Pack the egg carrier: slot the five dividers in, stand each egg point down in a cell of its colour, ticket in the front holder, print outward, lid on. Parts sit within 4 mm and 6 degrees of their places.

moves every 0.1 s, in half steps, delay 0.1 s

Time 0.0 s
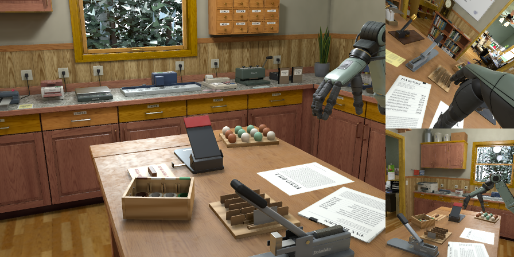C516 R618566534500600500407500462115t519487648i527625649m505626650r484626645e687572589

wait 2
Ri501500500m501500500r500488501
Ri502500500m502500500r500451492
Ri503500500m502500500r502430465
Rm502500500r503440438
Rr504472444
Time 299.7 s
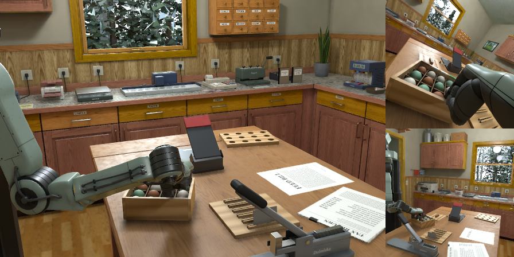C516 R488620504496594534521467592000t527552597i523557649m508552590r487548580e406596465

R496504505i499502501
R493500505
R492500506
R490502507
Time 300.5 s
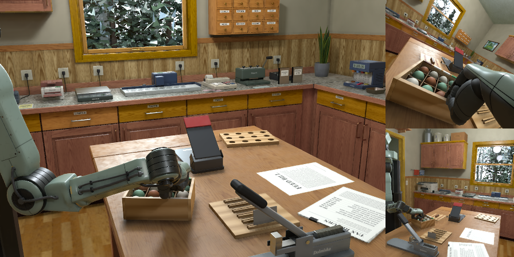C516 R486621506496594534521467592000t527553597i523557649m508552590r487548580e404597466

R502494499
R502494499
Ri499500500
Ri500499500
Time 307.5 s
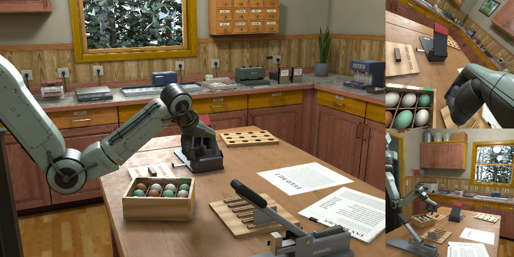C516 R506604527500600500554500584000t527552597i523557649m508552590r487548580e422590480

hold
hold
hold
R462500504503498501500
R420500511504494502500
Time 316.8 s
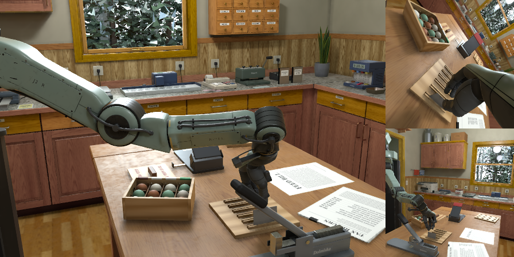C516 R550614487527596501467508594012t520540648i530571649m508572649r487548579e463552464

R501500502501520502500t500506499i499497500m500497499r500500498
R502500503501542504500t501513496i499494498m499493497r500500496
R502500503503552505500t499498501i500502501m500502501r500500501
R503500505503554505500t499494502i501505501
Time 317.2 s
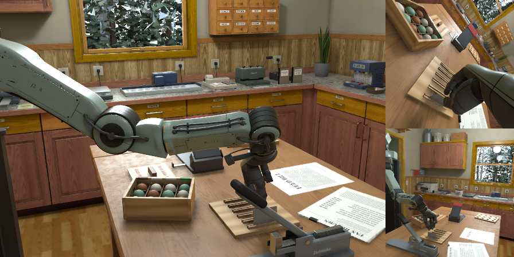C516 R550614487525597496487507599000t521548646i530567648m508567648r487549577e460557464

R505500504505554504500r500500503
R505500504504554502500
R504500502504554502500
R502500503504552502500
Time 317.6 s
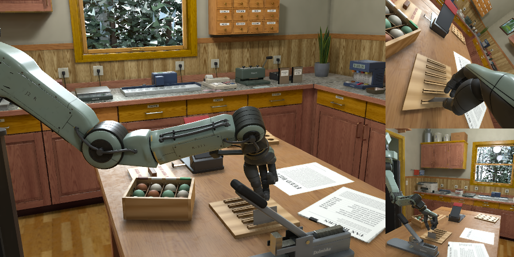C516 R551614488519598490528504596014t519540649i531573650m508573650r487549580e453567466

R505500504506552501500
R505500504506554501500
R504502502506554501500
R504502502506552501500
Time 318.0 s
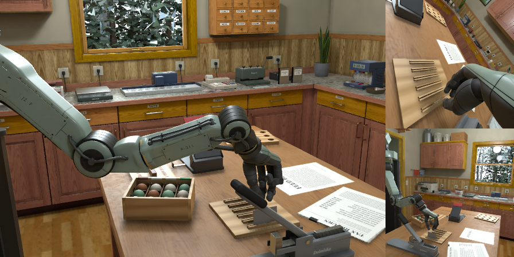C516 R552614488512598488564502577014t519540649i531573650m508573650r487549580e446574468

R504500502506552498500
R504500502506554498500
R502502503504554499500
R504500502503554498500
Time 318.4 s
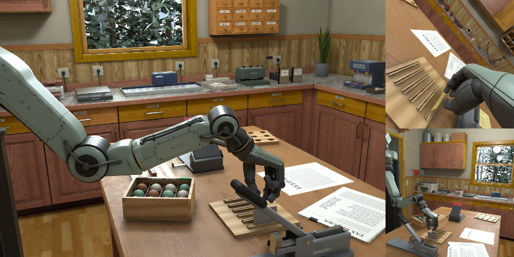C516 R552614489507599489589499545014t519540649i531573650m508573650r487549580e441578472

R504500502505552497500
R501502502505552497500
R501502502505554497500
R503502501504554495500
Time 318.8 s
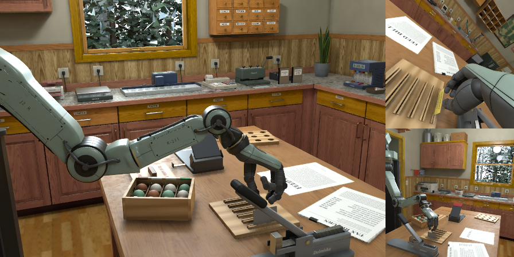C516 R553615489505599490600496506014t519540649i531573650m508573650r487549580e438580476

R504502502502554496500
R502502503502554496500
R501502502502554496500
R501504502502552496500
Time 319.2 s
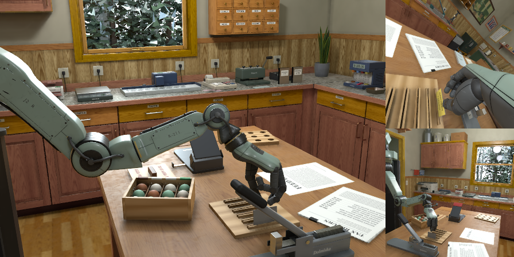C516 R553615489504600491594493466014t519540649i531573650m508573650r487549580e438579482

R501502502501552494500
R501504502501554494500
R501504502501554494500
R501504502499554496500
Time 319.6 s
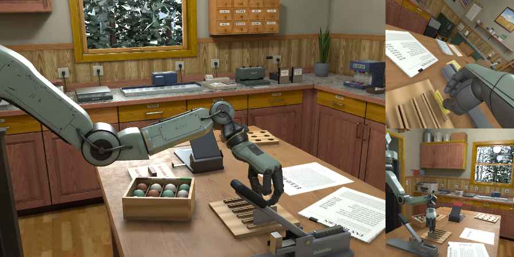C516 R554616490505599491572490431014t519540649i531573650m508573650r487549580e443574488

R501504502499552496500
R501502502498550494500
R498500501498534497500
hold
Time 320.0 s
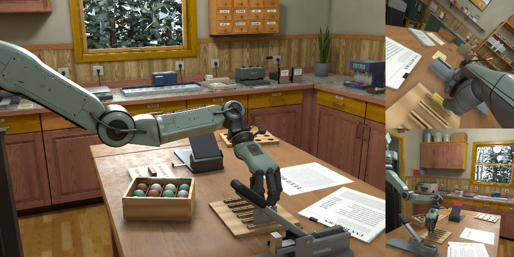C516 R554617490505599488541487410014t519540649i531573650m508573650r487549580e452563494

hold
hold
hold
R502512499499508498500
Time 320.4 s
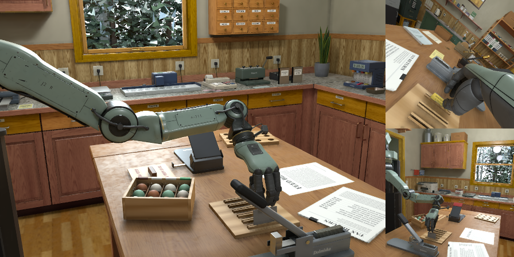C516 R553617490505599488539487409014t519540649i531573650m508573650r487549580e454560495

R502526496499514498500
R502530496
R499528496
R501516497
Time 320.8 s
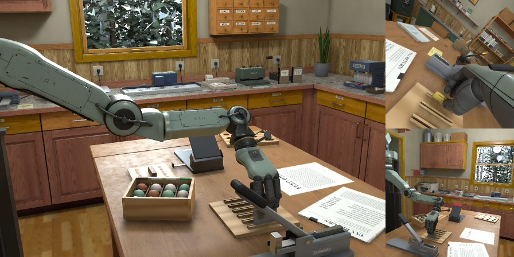C516 R554622489505599487533486407014t519540649i531573650m508573650r487549580e456556496

hold
R500500500
Rt500502500i500499500m500498500
Rt500505500i500496500m500495500
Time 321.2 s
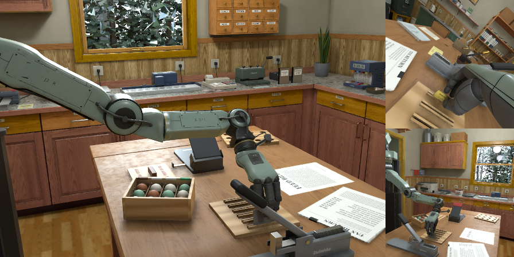C516 R554623489505599487533486407014t519540649i531573650m508573650r487549580e457556496

Rt500505500m500494500
Rt500505500i500496500m500494500
Rt500505500i500495500m500494500
Rt500504500m500495500
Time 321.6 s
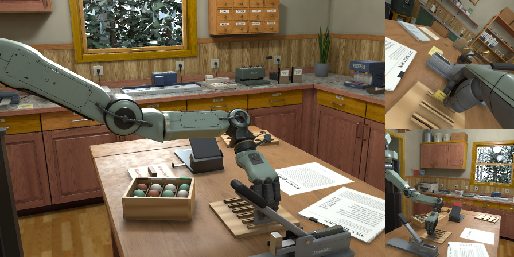C516 R554623489505599487533486407003t519545649i531569650m508566650r487549580e457556496

Rt500504500i500495500
Rt500502499i500499500m500498499
Rt501506498i499499499m500497498r500500498
Rt501509496i499498498m500495497r500500496
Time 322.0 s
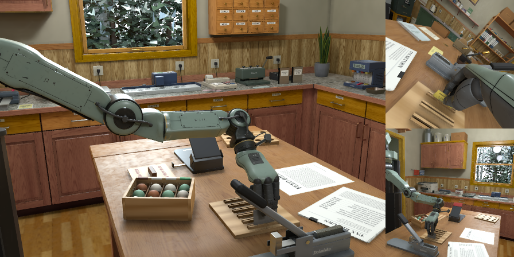C516 R554623489505599487533486407000t519547649i531565650m508564651r487549580e457556496

hold
R500494500t501508498i500497499r500500496
R500468500m499495498r500500497
R500440500r500500497
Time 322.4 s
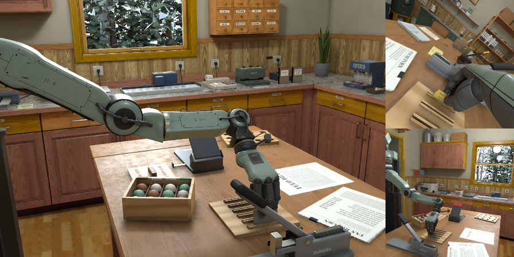C516 R554622489505599487533486407000t520548648i531565649m509564650r487549575e457556496

R498428501500502500500r500501497
R494428509
R484442540504504502500i499496499r500501497
R472460575507506503500
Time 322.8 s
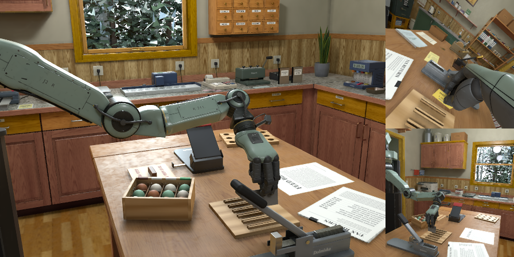C516 R553607491505599488532487406000t520548649i531566650m508564650r487550571e455558496

R465476594509508503500r500501497
R461488599509508503500
R460498600508508504500
R462500596508508504500
